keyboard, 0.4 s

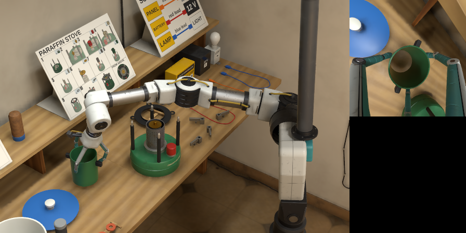R -331 1422 1627, -29 92 26, 40 -13 91, 102, tips 0 -57 199, 49 29 199, -51 30 199. Base. Camera 1534, 1 59 80, 100 -2 0

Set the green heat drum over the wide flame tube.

> r4 x15
